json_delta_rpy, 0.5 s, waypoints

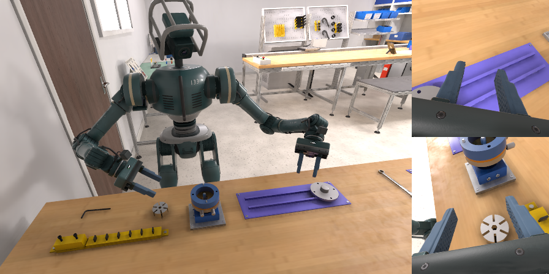R 469 -126 115, 16 81 -56, 98 -18 1, 68. L 495 417 119, 67 -49 -56, -59 -81 -1, 42. Base. Camera 1036 -2 604, -87 10 -48, 13 99 -4

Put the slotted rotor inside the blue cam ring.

{"right": {"position": {"x": 9.7, "y": -14.3, "z": -50.8}, "rotation": {"roll": -4.0, "pitch": 1.4, "yaw": 3.3}}, "left": {"position": {"x": -6.1, "y": 94.7, "z": -42.2}, "rotation": {"roll": 0.1, "pitch": 0.3, "yaw": 0.8}}}
